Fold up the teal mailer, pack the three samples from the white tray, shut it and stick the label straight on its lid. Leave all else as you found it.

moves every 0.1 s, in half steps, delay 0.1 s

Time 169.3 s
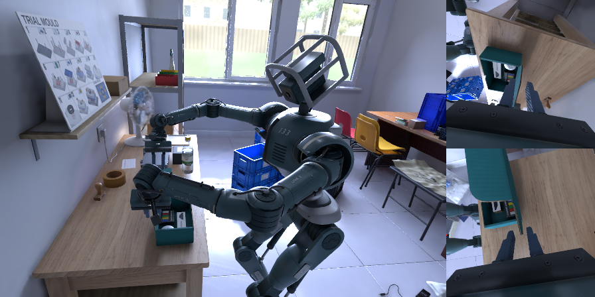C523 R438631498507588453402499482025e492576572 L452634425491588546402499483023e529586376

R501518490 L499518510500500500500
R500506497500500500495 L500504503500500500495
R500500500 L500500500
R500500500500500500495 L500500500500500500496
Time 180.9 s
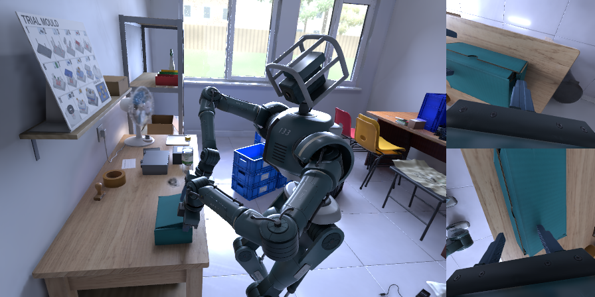C523 R475654478465594494408465484067e489557541 L476657439478595523511526404000e539601371

R503528500
R500514500
hold
hold
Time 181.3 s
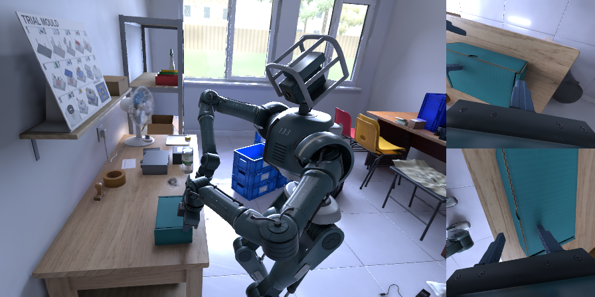C523 R475658478466594494408465484067e488561540 L476657439478595523511526404000e540601371

R499460501 L501508499497498497500
R499418504e518442525 L501504499
R496402516500500503500e524432539 L501500496497500497500
R498412534500500506496e525440552 L501496496497500497500
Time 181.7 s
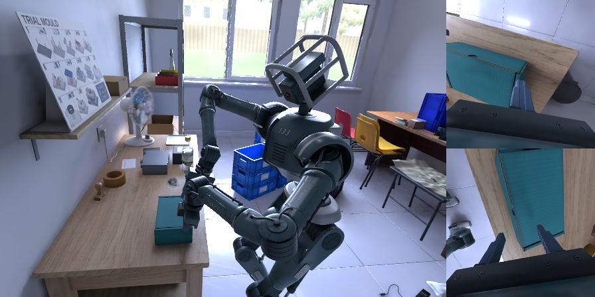C523 R475647478466594494408465484066e490555543 L476657439479595523512525404000e539601371

R497428561499500507500e529450571 L501492496
R498440581499502510500 L499490499497500500500
R500448593499502513500 L499490499497500500500
R500452596499500513496e543500618 L499490499497500497500
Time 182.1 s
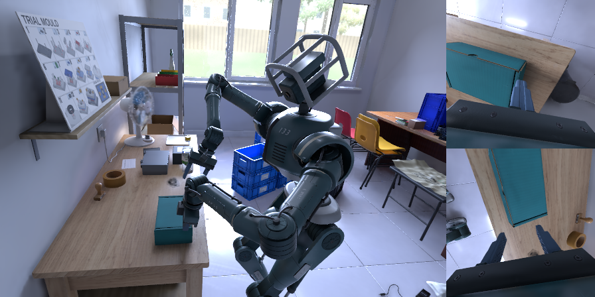C523 R475632492460591493410459485062e496544557 L476655438480596521512524404000e539600371

R500454596499500513500e547526630 L500490497
R500454596499502513497e557536629 L500490497
R498452595498502514500e571536620 L500490497499500499500
R498452595498500514500e582552617 L500490497
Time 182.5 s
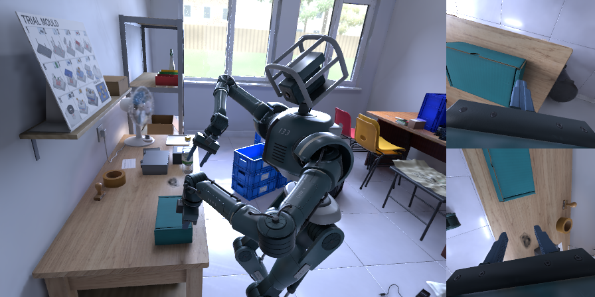C523 R475622513451587492414451486055e506547584 L476653437482596520512523403000e538599371

R498454598500500514500e589574609 L499492499499500499500
R498454598500502514495e597586598 L497490497499498499500
R498452598499502513500 L497490497497498497500
R498454598499502513500 L500490497
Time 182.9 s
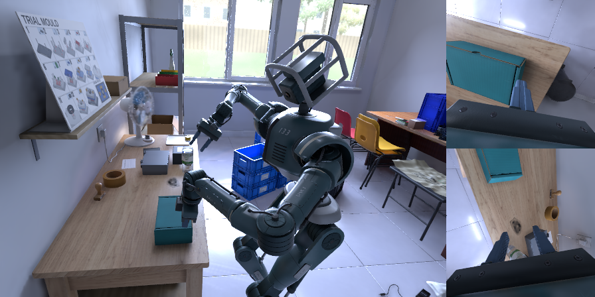C523 R475612533443581491420442487050e525562608 L476651437483597519513521403000e537598372

R498462600498502514500 L500492497
R499474603499502516495 L500492497499500499500
R499486606499502516500 L498492496496500499500
R500496608499502516497e606610496 L497492494494500497500
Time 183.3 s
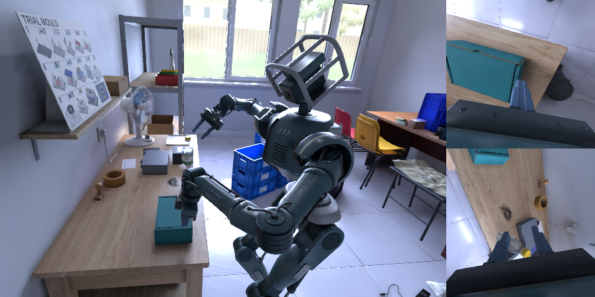C523 R475605555434575490426434488045e549583619 L476649436484597518513520403000e536597372

R499500609499502516500e594604482 L494492492494500494500
R499500609499502516500e586588474 L494494492494500494500
R499500609499502516500e573570470 L497494492494500494500
R502498609500502514495e559556470 L497494492494500494500
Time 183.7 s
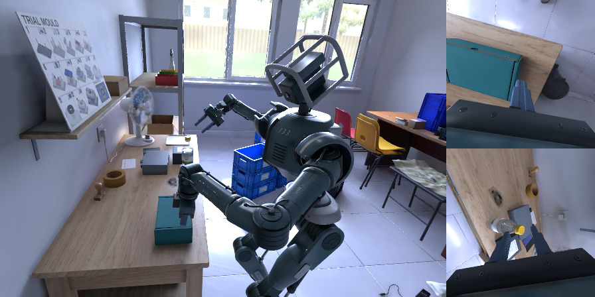C523 R474605578426567490434426490042e569604616 L475647435487598513514515402000e534595373

R500498608499500513500e547546473 L497492492494500494500
R500500608498500514497e535536475 L496492493496500496500
R500504605499502516500e528532477 L497494492496500496500
R501512598500502514500e519528480 L497494492494500494500
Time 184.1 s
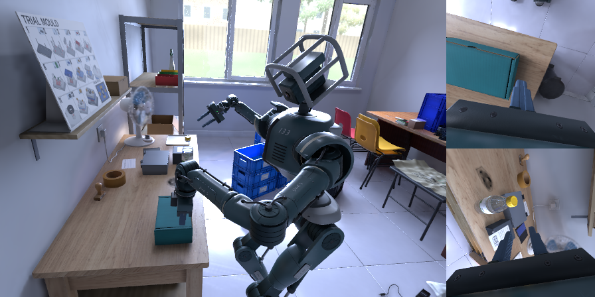C523 R475605598421560488441420492034e580614610 L474646433490599510514511402000e533594374

R501540575499502510500e519528477 L497492492494498494500
R501568554499502507500e522534471 L496492493494498494500
R501588537500500506500e530524474 L497494492494500494500
R501600528502500504497e542498485 L497494492496500496500
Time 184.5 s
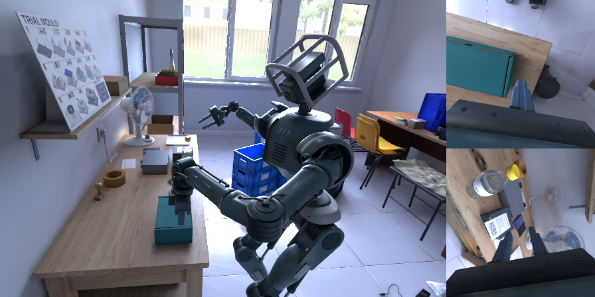C523 R475615615416552489448415493034e584621605 L473644431495600506516506401000e531592376

R501608525500500503500e545476496 L497492492496500496500
R501608523e534470505 L496492493494500494500
R500606517499500501500e521470509 L496494493494500494500
R502596510e512474511 L497494494496500496500
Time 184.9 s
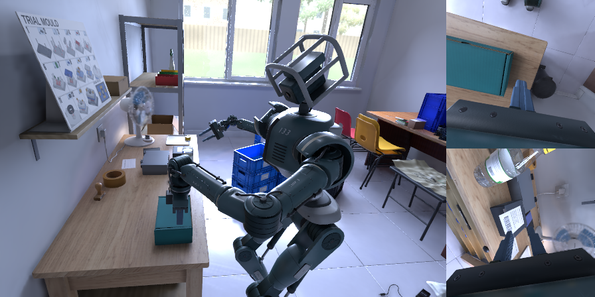C523 R475638620415551488450414493031e592618604 L473643430499600502516502401000e529591377

R503558506e504484507
R501522501 L500498497499500499500
hold
hold
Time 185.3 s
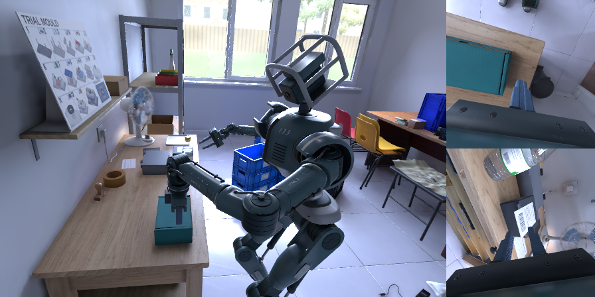C523 R475648621414550488450414493031e593615605 L472642429500600500516500401000e528590378

hold
hold
R500498500
R501498499
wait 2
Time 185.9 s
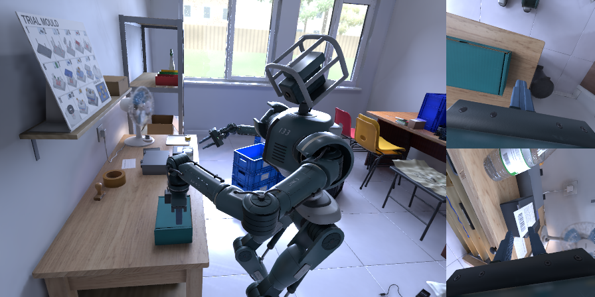C523 R475648621414550488450414493031e593614605 L472642429500600500516500401000e528590378

hold
R490516502501502501500e490494507
R479532502e479488516
R469532501500502500500
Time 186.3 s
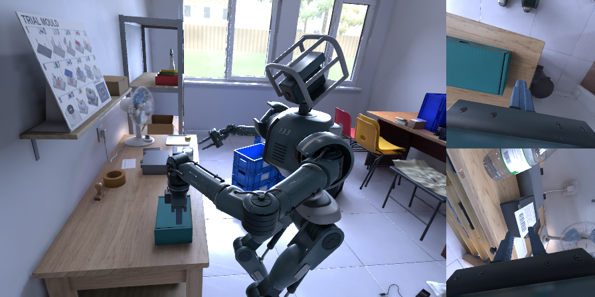C523 R474650621414550489450413493031e593614606 L472642429500600500516500401000e528590378

R467522499
R465510497
R466504495
R477500498
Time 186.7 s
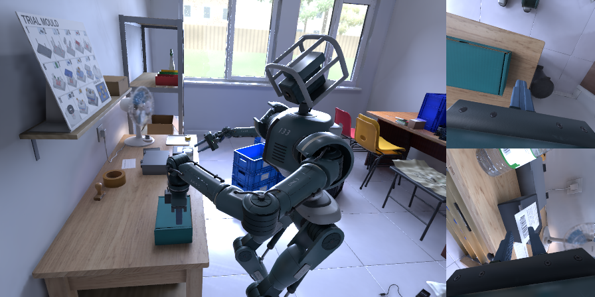C523 R466654621414550490450413494031e586613609 L472642429500600500516500401000e528590378

R492500500
hold
R500500500500500500469
hold
hold
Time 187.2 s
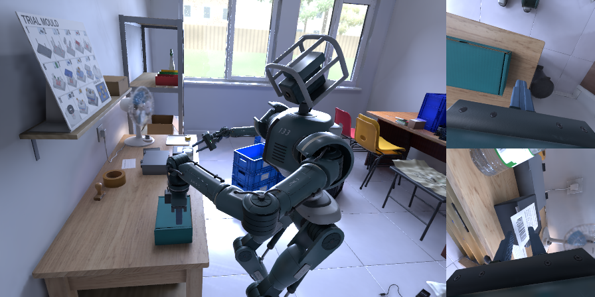C523 R464654621414550490450413494030e584612610 L472642429500600500516500401000e528590378

hold
hold
hold
hold
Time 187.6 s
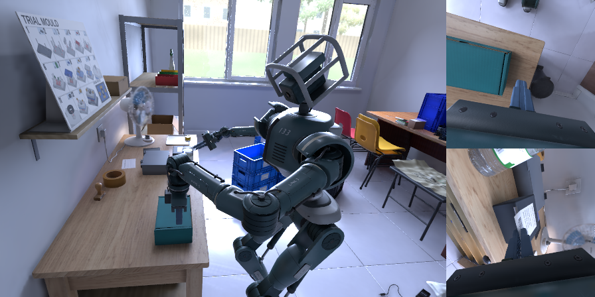C523 R464652621413549490452413493002e584612610 L473642429500600500516500401000e528590378

hold
hold
R497496500
R489474497498500490500
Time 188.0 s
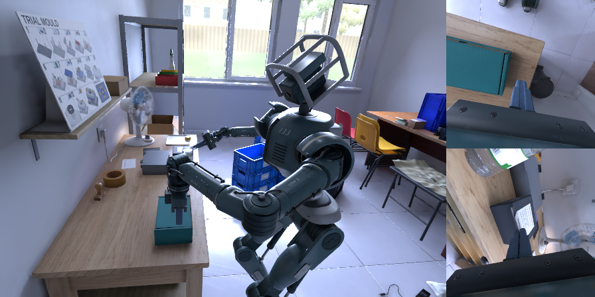C523 R464652621413548490453412494000e584613610 L472642429500600500516500401000e528590378

R482450496e484462520
R474434495
R474426495
R477418495
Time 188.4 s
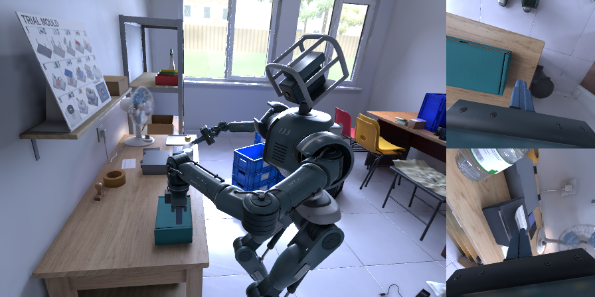C523 R461643620415551490449414494000e581606613 L472642429500600500516500401000e528590378

R483424498500498500500e486482509
R490432496e490492505
R494412489500496500500e492488506
R495384482500494500500e486480509
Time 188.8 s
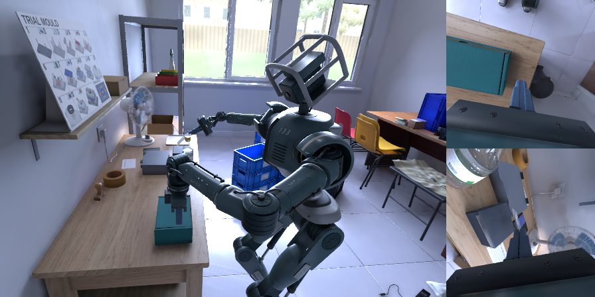C523 R457627619415551489449414494000e578601616 L472642429500600500516500401000e528590378

R495378479500494500500e478482509
R497386480500494500500
R498394476500492500500
R496408466500490500500
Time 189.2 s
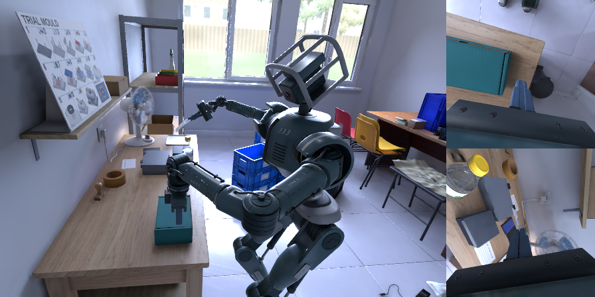C523 R456603616415551485449414492000e574597617 L472642429500600500516500401000e528590378

R494436439500482500500e472484506
R496466411499472501500e475492504
R497488393499466501500e476496502
R497498384500464500500
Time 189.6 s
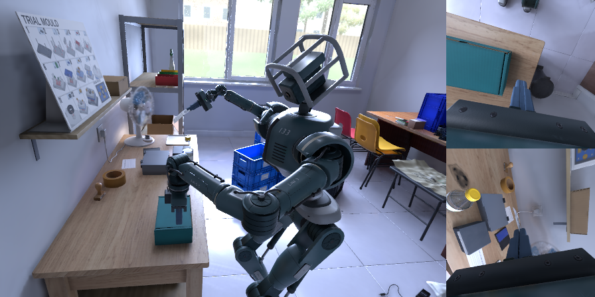C523 R456589606417552477450414487000e568593619 L472642429500600500516500401000e528590378

R498500380500462500500
R500500381497462500500
R500502381497462500500
R500502381500462500500
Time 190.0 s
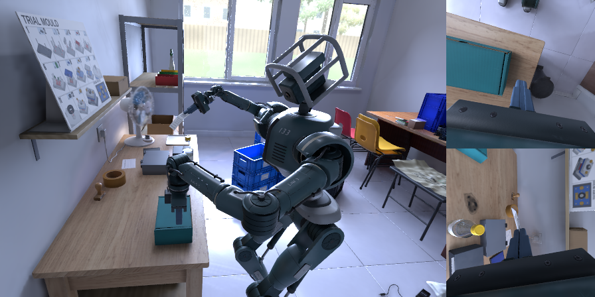C523 R456588578428551453457414473000e562590620 L472642429500600500516500401000e528590378

R501500383500462500500
R501502385500462500500
R501512388497464500500
R503524390497464500500
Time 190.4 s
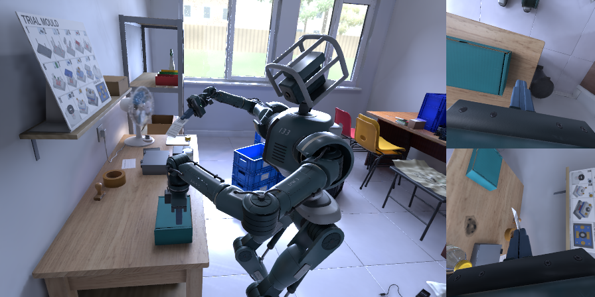C523 R456588556441551437464414463000e551582619 L472642429500600500516500401000e528590378

R503538392500466500500
R502550400500468500500
R503556401500468500500e430468472
R503556401497468500500e423472465
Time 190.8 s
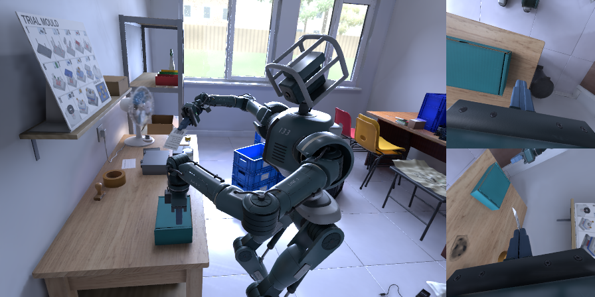C523 R456595530462551423476414455000e538576616 L472642429500600500516500401000e528590378

R503552401499468501500e417480457
R504558402500468500500e415492450
R503556404500468500500e415498441
R503556404500468500500 Le500498500
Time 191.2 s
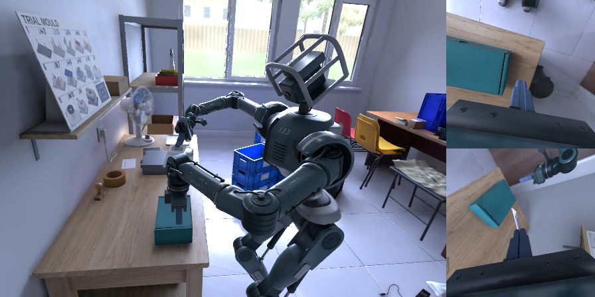C523 R457607509481550416487414451000e521571607 L472642429500600500516500401000e528590378

R504552402499468501500
R506554401499466501500e423544424
R503556404500468500500e433566420 Le500506500
R502552411500470500500e443574418
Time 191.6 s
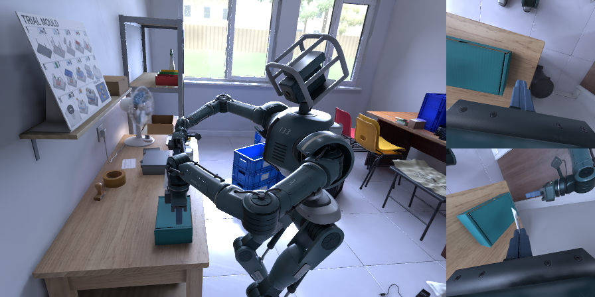C523 R458617491499550413498413450000e504576592 L472642429500600500516500401000e528589378

R503530445499482499500
R502512480
R500498500499500501500
hold
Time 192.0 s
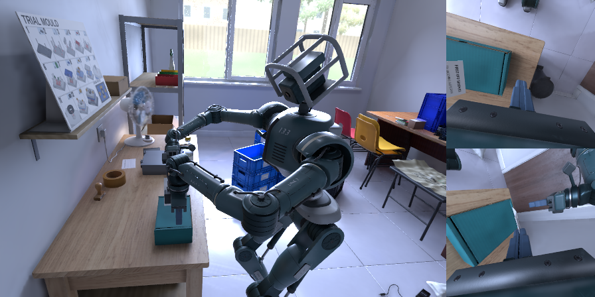C523 R458626475515549414506413451000e496586580 L472642429500600500516500401000e528590378

R499500501
R499504499
R501528490501504501500e498524493
R502552480
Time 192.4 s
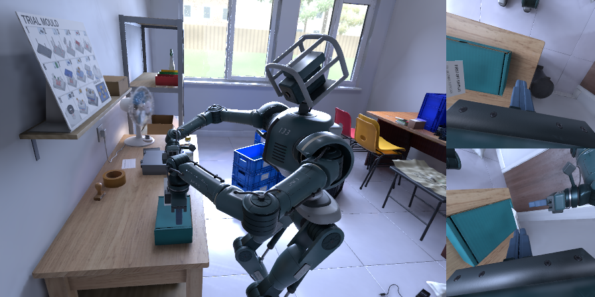C523 R458626476514549414507413451000e496586580 L472642429500600500516500401000e528590378

R504564479501504501500
R501558484 L499500501
R501550499497502500500e508548497 L491500519
R499542510492500500500e518562504 L481500534
